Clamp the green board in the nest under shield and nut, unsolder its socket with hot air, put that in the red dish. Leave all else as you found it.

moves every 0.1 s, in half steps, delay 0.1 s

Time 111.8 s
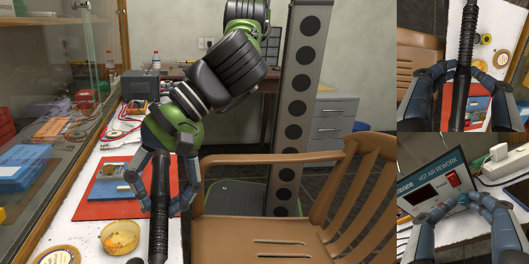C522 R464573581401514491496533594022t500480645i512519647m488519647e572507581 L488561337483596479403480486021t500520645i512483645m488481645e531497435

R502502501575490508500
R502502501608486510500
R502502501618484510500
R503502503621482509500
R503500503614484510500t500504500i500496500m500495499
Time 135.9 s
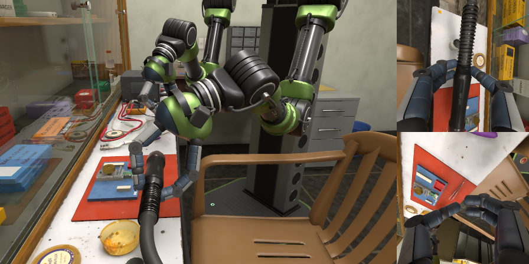C522 R478556422503596472571518568007t500487629i512511631m488511631e511557515 L485554339458576451413451499021t500519645i512483645m488481645e567558432

R498528422518494489500 L481472518460504530500
R500528423517494488500 L481472518460504530500
R500526423517496488500 L481474518462506531500
R498526427516496490500 L482474516461506533500
R499520440513496491500 L482474516461506533500
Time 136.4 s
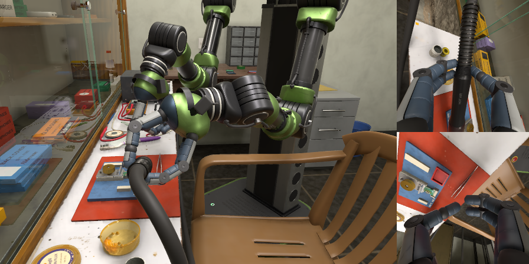C522 R478563405513598486569501573007t500487629i512511631m488511631e507546500 L481548342442549435426435518021t500519645i512483645m488481645e572563442

R499516458510496493500 L483474514462504531500
R499508478 L485476513465504528500
L488480512470502522500
L492486507480502515500
hold
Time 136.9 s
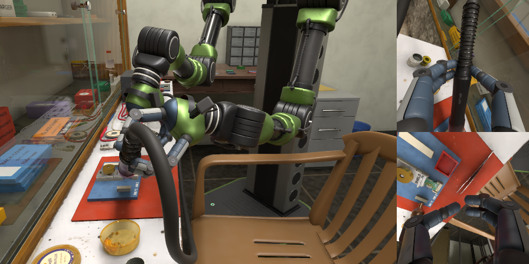C522 R478566396518598494567493574007t500487629i512511631m488511631e505537491 L477544345433519429441428537021t500519645i512483645m488481645e574564447

hold
hold
hold
hold
hold
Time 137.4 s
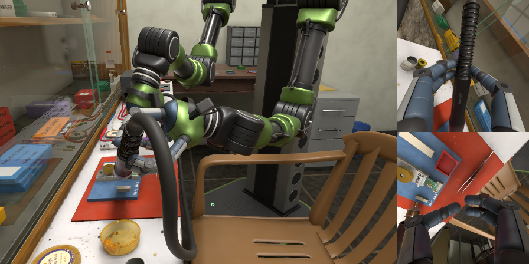C522 R478566396517598493567493574007t500487629i512511631m488511631e505537492 L476543345432513428443428540021t500519645i512483645m488481645e574564447

hold
hold
R501496503
Li500523489m500525490
hold
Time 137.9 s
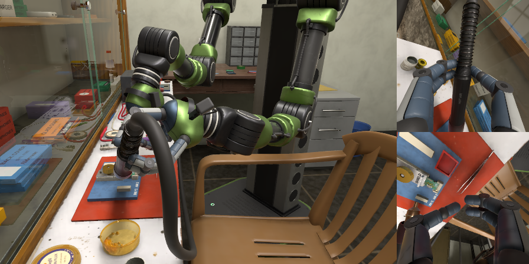C522 R478566396517598493567493574007t500487629i512511631m488511631e505537492 L476543345432513428443428540021t500519645i512483645m488481645e574564447

hold
R493500501 L502496510
R481504498 L505498518
R464510492 L506498525
R450514488 L506498525
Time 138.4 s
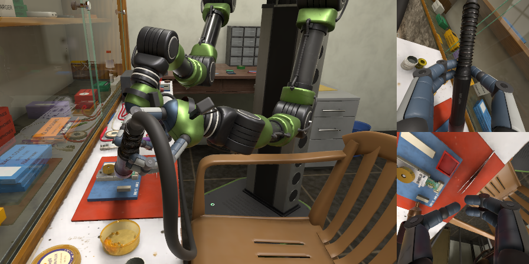C522 R477566396517598493567493574007t500487629i512511631m488511631e504537491 L477543346432513428443428540021t500520645i512483645m488481645e574565448

R441518484 L504498520
R439518483
R449514486 L502498505
R463510490
R477504496
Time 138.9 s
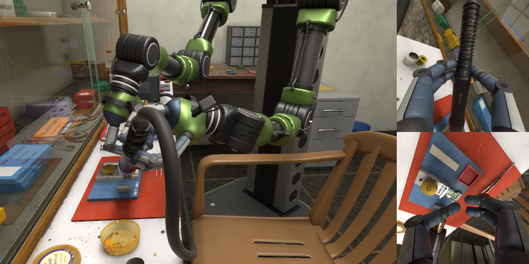C522 R466570392518598493567493574007t500487629i512511631m488511631e498531488 L477543349432513428443428540020t500519645i512483645m488481645e576565450

hold
hold
hold
hold
hold
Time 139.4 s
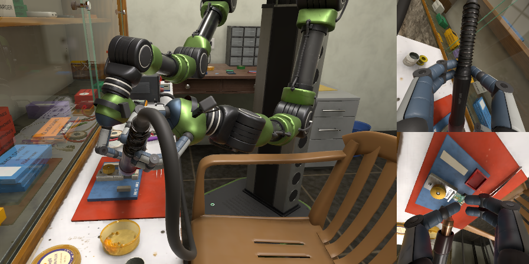C522 R463571391517598493567493574007t500487629i512511631m488511631e497530488 L478543349432513428443428540020t500519645i512483645m488481645e576566450

hold
hold
hold
hold
hold
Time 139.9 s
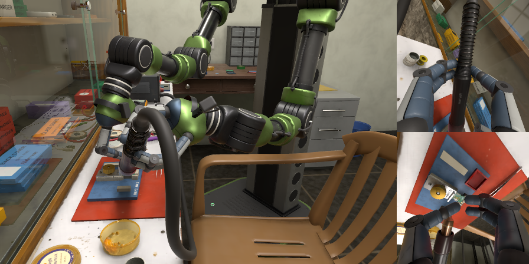C522 R463571391517598493567493574007t500487629i512511631m488511631e497530488 L477543349432513428443428540020t500519645i512483645m488481645e576566450

hold
hold
hold
hold
R501498503
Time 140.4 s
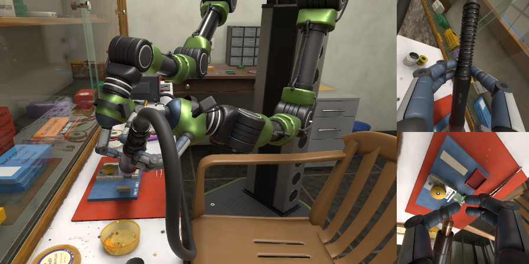C522 R463571391517598493567493574007t500487629i512511631m488511631e497530488 L477543349432513428443428540020t500519645i512483645m488481645e576566450

hold
hold
hold
hold
hold
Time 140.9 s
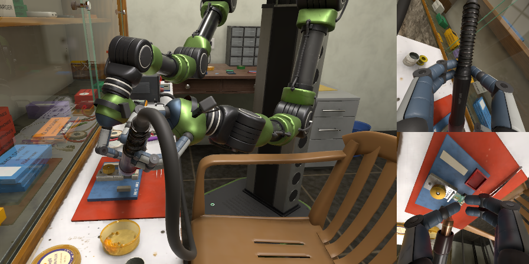C522 R463571391517598493567493574007t500487629i512511631m488511631e497530488 L477543349432513428443428540020t500519645i512483645m488481645e576566450

hold
hold
hold
hold
Li500522490m500525489
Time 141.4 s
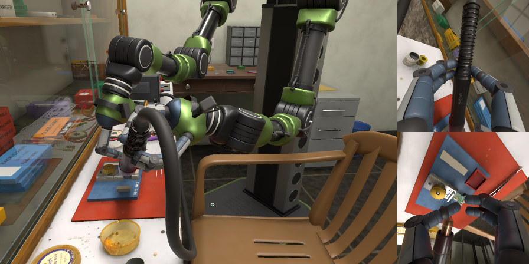C522 R463571391517598493567493574007t500487629i512511631m488511631e497530488 L477543349432513428443428540020t500519645i512483645m488481645e576566450

hold
hold
hold
hold
hold
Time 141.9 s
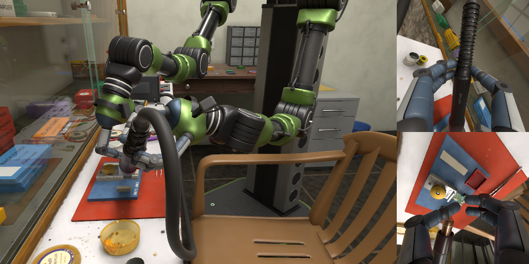C522 R463571391517598493567493574007t500487629i512511631m488511631e497530488 L477543349432513428443428540021t500519645i512483645m488481645e576566450

hold
hold
hold
hold
hold
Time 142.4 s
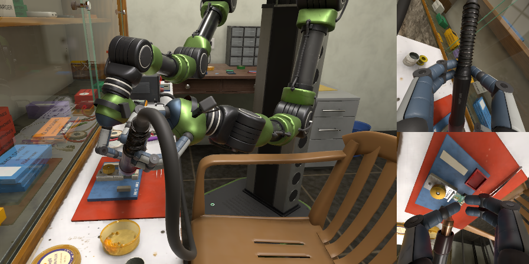C522 R463571391517598493567493574007t500487629i512511631m488511631e497530488 L477543349432513428443428540021t500519645i512483645m488481645e576566450

hold
L501496503
L503496503
hold
L503496503
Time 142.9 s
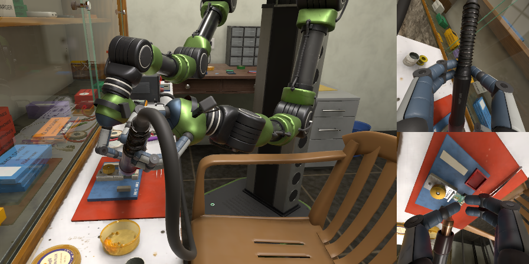C522 R463571391517598493567493574007t500487629i512511631m488511631e497530488 L478543349432513428443428540021t500519645i512483645m488481645e576566450

hold
hold
hold
hold
hold
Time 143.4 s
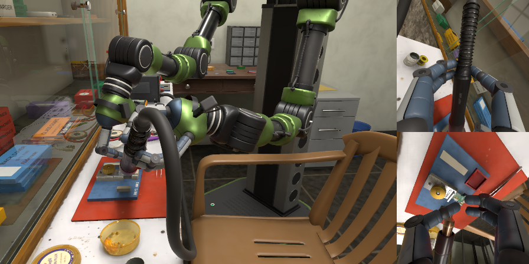C522 R463571391517598493567493574007t500487629i512511631m488511631e497530488 L478543349432513428443428540021t500519645i512483645m488481645e576566450

hold
hold
hold
hold
hold
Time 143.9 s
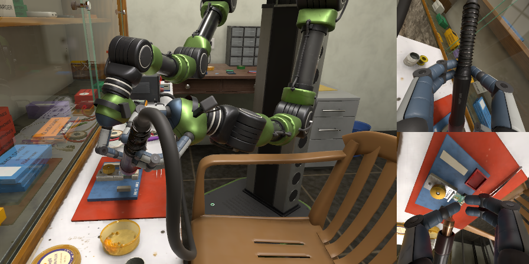C522 R463571391517598493567493574007t500487629i512511631m488511631e497530488 L478543349432513428443428540021t500519645i512483645m488481645e576566450

hold
hold
hold
hold
hold
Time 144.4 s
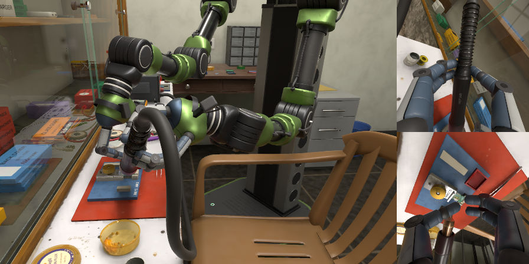C522 R463571391517598493567493574007t500487629i512511631m488511631e497530488 L478543349432513428443428540021t500519645i512483645m488481645e576566450

hold
hold
hold
hold
hold
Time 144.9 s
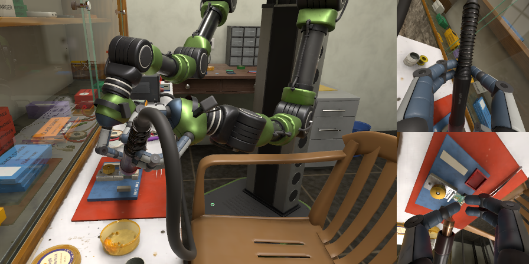C522 R463571391517598493567493574007t500487629i512511631m488511631e497530488 L478543349432513428443428540021t500519645i512483645m488481645e576566450

hold
hold
hold
hold
hold
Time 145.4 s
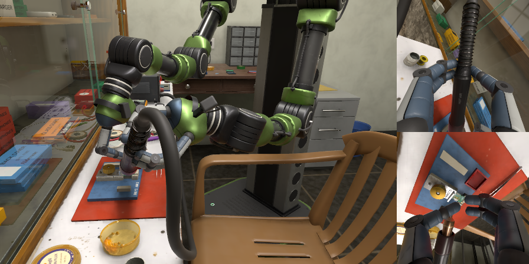C522 R463571391517598493567493574007t500487629i512511631m488511631e497530488 L478543349432513428443428540021t500519645i512483645m488481645e576566450

hold
hold
hold
hold
hold
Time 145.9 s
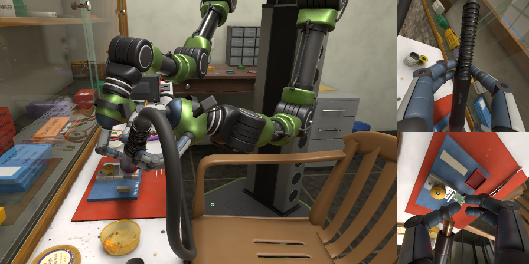C522 R463571391517598493567493574007t500487629i512511631m488511631e497530488 L478543349432513428443428540021t500519645i512483645m488481645e576566450

hold
hold
hold
hold
hold
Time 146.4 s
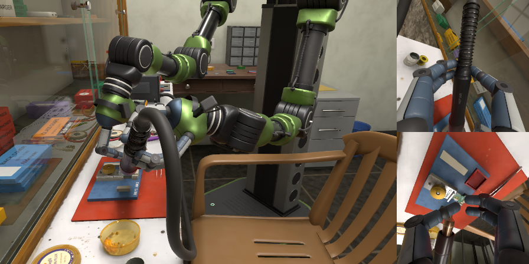C522 R463571391517598493567493574007t500487629i512511631m488511631e497530488 L478543349432513428443428540021t500519645i512483645m488481645e576566450

hold
hold
hold
hold
hold
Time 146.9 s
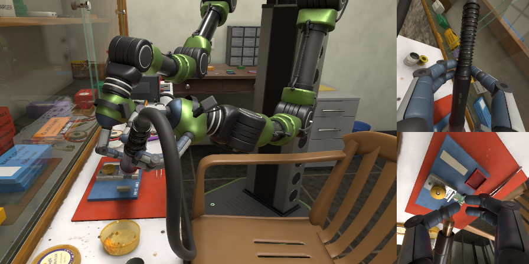C522 R463571391517598493567493574007t500487629i512511631m488511631e497530488 L478543349432513428443428540021t500519645i512483645m488481645e576566450

hold
hold
Lt500471485i500521491m500526488
hold
hold
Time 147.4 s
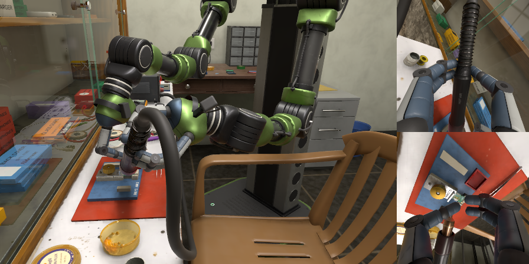C522 R463571391517598493567493574007t500487629i512511631m488511631e497530488 L478543349432513428443428540020t500519645i512483645m488481645e576566450

hold
hold
hold
hold
hold
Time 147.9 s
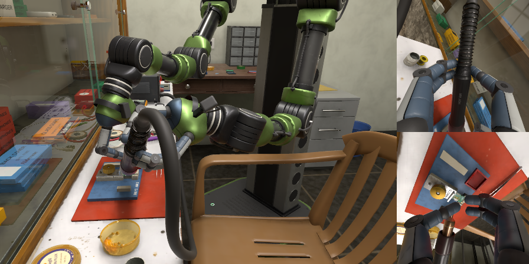C522 R463571391517598493567493574007t500487629i512511631m488511631e497530488 L478543349432513428443428540020t500519645i512483645m488481645e576566450

hold
hold
hold
hold
hold
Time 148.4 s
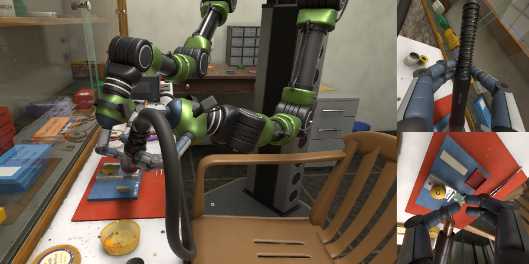C522 R463571391517598493567493574007t500487629i512511631m488511631e497530488 L478543349432513428443428540020t500519645i512483645m488481645e576566450

hold
hold
hold
hold
hold
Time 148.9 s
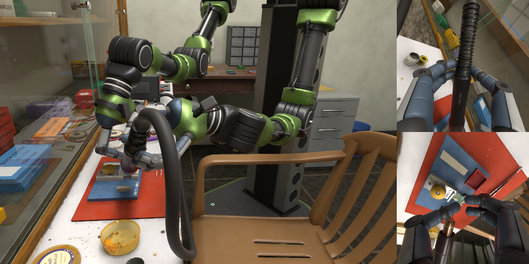C522 R463571391517598493567493574007t500487629i512511631m488511631e497530488 L478543349432513428443428540020t500519645i512483645m488481645e576566450

hold
hold
hold
hold
hold
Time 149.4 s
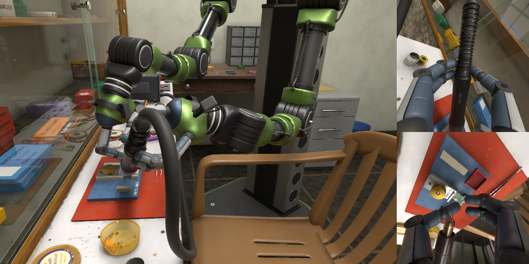C522 R463571391517598493567493574007t500487629i512511631m488511631e497530488 L478543349432513428443428540020t500519645i512483645m488481645e576566450

hold
hold
hold
hold
hold
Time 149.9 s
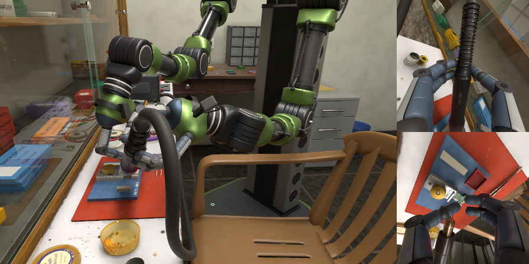C522 R463571391517598493567493574007t500487629i512511631m488511631e497530488 L478543349432513428443428540020t500519645i512483645m488481645e576566450

hold
hold
hold
hold
hold
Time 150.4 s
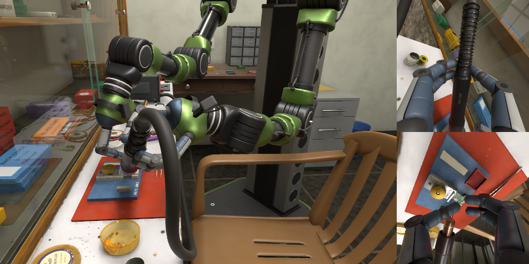C522 R463571391517598493567493574007t500487629i512511631m488511631e497530488 L478543349432513428443428540020t500519645i512483645m488481645e576566450

hold
hold
hold
hold
hold
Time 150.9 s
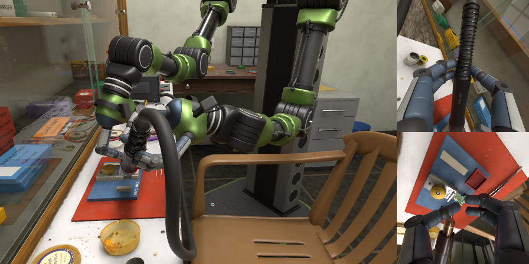C522 R463571391517598493567493574007t500487629i512511631m488511631e497530488 L478543349432513428443428540020t500519645i512483645m488481645e576566450

hold
hold
hold
hold
hold
